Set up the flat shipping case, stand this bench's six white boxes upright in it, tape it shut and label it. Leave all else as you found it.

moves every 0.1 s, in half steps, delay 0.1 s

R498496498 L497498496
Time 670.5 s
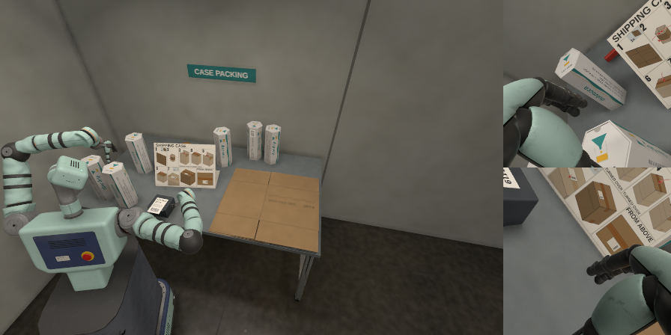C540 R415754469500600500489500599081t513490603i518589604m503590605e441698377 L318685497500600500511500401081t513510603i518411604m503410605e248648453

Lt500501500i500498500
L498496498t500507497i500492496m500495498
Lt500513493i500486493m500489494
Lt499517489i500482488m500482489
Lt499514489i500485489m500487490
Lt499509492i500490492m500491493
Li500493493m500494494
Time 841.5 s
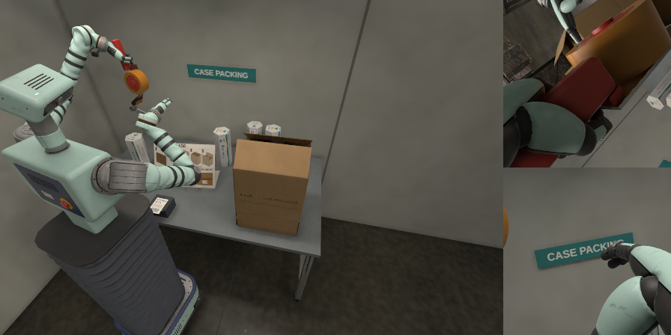C540 R384630522452541578571466562081t513469589i518610590m504611591e433669440 L357581556558537572437464569000t531451588i517470568m505473564e282607510

hold
B500497500
B501492500
B502485499
B503479498
B503472497
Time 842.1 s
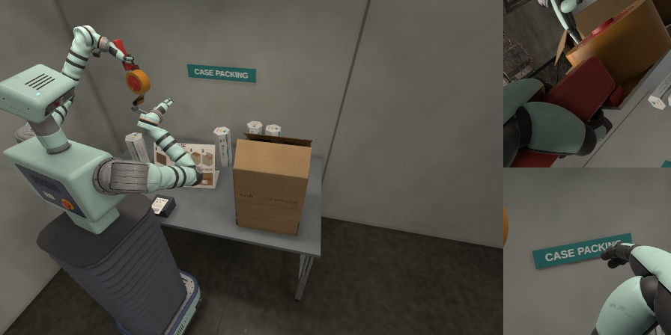C540 R389630520453542578571466561081t513469589i518610590m504611591e440669437 L362581555559537572438464569000t531451588i516470568m505473564e288607508

B504466496
B505460496
B505454496
B505449495
B506445494
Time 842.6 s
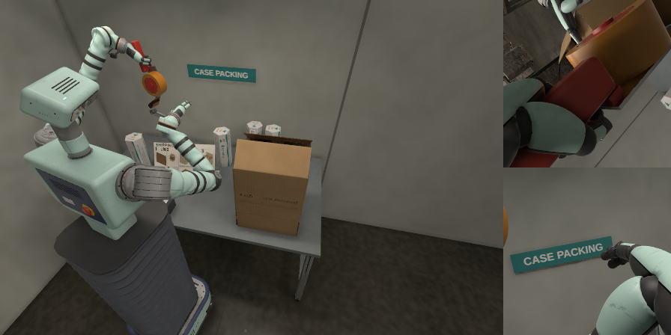C540 R414630512454541579572466560081t513469589i518610590m504611591e463669429 L387581547560537571439464570000t531451588i516470568m505473564e312607502

Li501494474 B507441494
B507438494
B507435494
B508432493
B508430493
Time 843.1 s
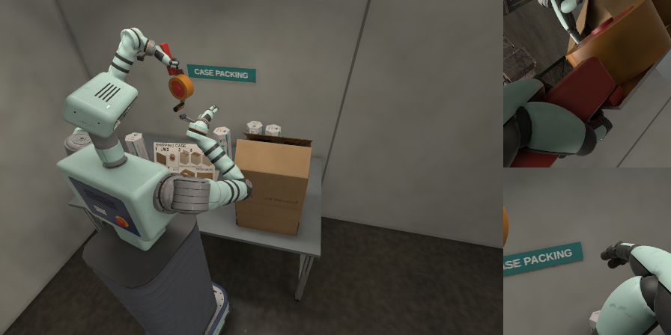C540 R450630499456541580574466558081t513469589i518610590m504611591e497669415 L425581535562537569440464572000t531451588i517470568m505473564e348607492

B507429493
B508429493
B508429493
B508431493
B507432493
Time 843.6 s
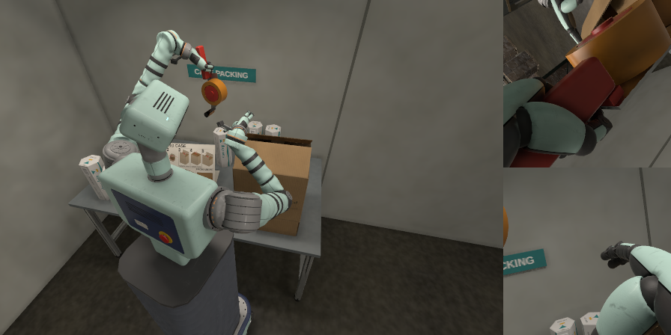C540 R491630484458541581575466556081t513469589i518610590m504611591e534669399 L466581520563537568442464573000t531451588i517470568m505473564e387607480

B507434493
Lt496482485 B507437494
Li500494474 B507440494
B506444494
B506449495
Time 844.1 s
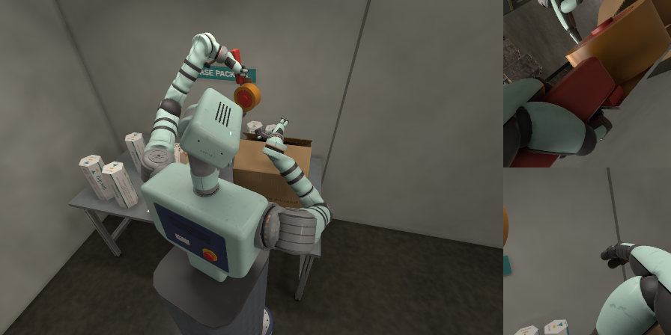C540 R526630469460541582577466555081t513469589i518610590m504611591e567669384 L502581506565537566444464575000t531451588i516470568m505473564e422607468

B505454495
B504459496
B504465497
B504471497
B503477498
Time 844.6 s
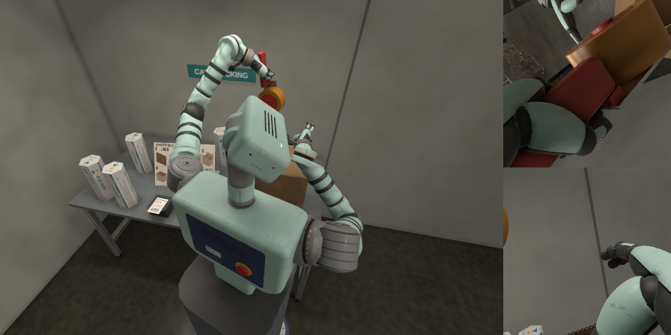C540 R548630460461541583577466553081t513469589i518610590m504611591e587669374 L524581497566537565445464576000t531451588i516470568m505473564e444607460

B502484498
B501491499
hold
hold
Li501494474
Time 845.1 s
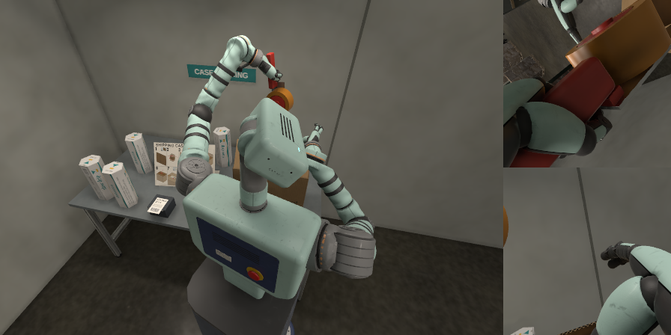C540 R552630458461541583578466553081t513469589i518610590m504611591e591669371 L529581495566537565446464576000t531451588i516470568m505473564e448607458

L497496496
hold
hold
Lt496483486
hold
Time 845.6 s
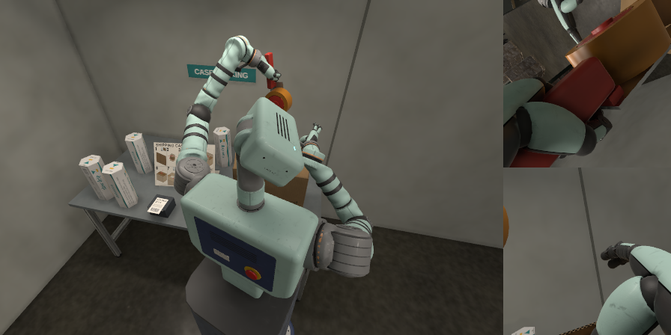C540 R552630458462541583578466553081t513469589i518610590m504611591e591669371 L529581495566537565446464576000t531451588i517470568m505473564e448607458

hold
R471496518500488500500 L456494504500488500500
R446496540500474500500 L415494512500474500500
R436496549500470500500e503462528 L397494515500470498500
R435498547502470500500e501462528 L401494514498472498500i500494474
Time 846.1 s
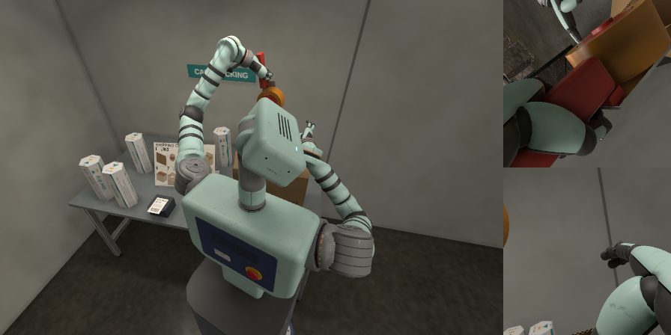C540 R542630466450541576569466564081t513469589i518610590m504611591e591664376 L513581499556536575434464566000t531451588i517470568m505473563e436609457

R445510543502472500500e498472523 L415494512498474500500
R460526538502478500500e495484515 L434494508500478500500
R479550528504486497500 L464494501500486500500
R494574521504492497500 L485494497498494500500
R502586524506496497500 L497494496t497483486
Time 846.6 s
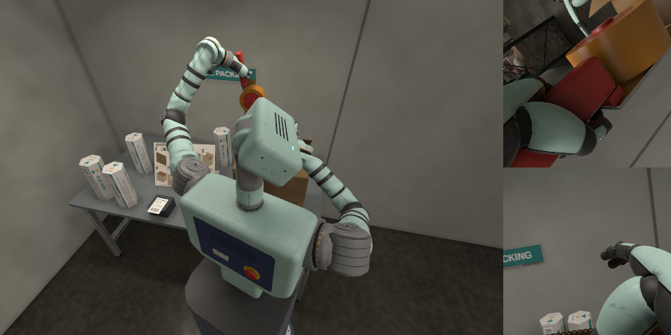C540 R531641476438541567556464574081t513469589i518610590m503611591e589664378 L497581502543536583424465554000t531451588i516470568m505473563e424609453

R507586527507498497500
R506574523496500503500e486520492
R505562517484502511500e492502501 L503496493
R506552511477500517500t498500500 L522500490499500504500
R505546507475500519500 L548504485499500508500
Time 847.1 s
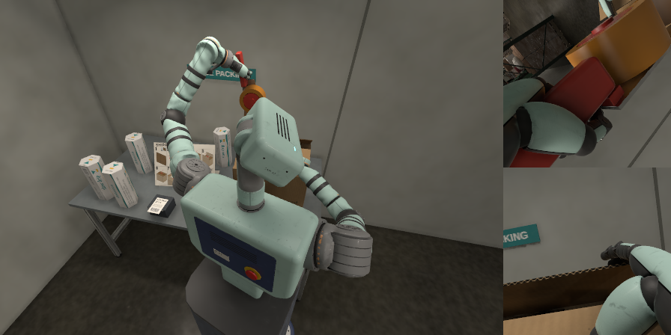C540 R533661483435543563557473577081t516469589i518610590m504611590e586668376 L499581502542537583424463554000t531451588i516470568m505473564e425608453

R507546503473502521500t496500500 L574508480502500510500
R509546502475500519500t496500500 L588508480502500510500i501494474
R506544501484500511500 L586504480501500506500
R506540497493500505500m497499501 L580502479
R501526496496500503500t495500500 L581510477
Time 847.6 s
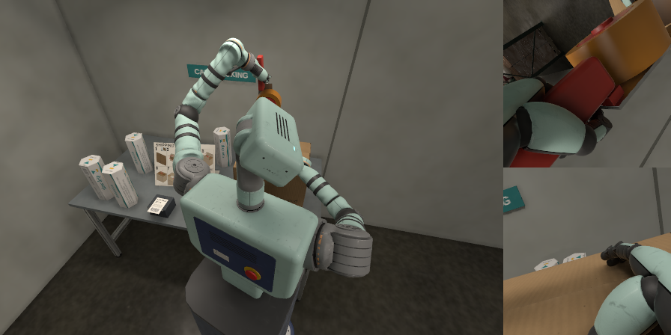C540 R534673484429544556560495580081t518469589i518610590m507611590e585668376 L520584497539538584427457553000t531451588i517470568m505473563e440606457

Rt493500499 L591522475
Rm495500501 L597526476
Rt492500499 L600528477
Rt489500499m494500501 L597528476
Rt488500499m494500500 L597530476t496483487
